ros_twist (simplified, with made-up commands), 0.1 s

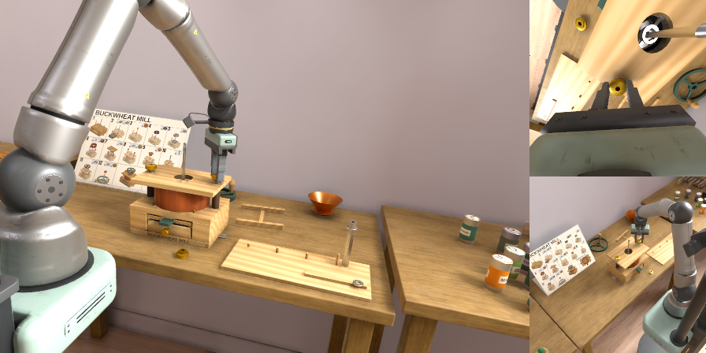R 478 -177 183, 0 0 -100, 77 63 0, 30. Base. Camera -475 -470 499, 94 16 -30, 20 -98 10

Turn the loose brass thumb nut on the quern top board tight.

twist: {linear: {x: 0.000, y: 0.000, z: 0.000}, angular: {x: 0.00, y: 0.00, z: -2.11}}
gripper: {position: 0.021}
cmd_vel: {linear: {x: 0.000, y: 0.000}, angular: {z: 0.00}}
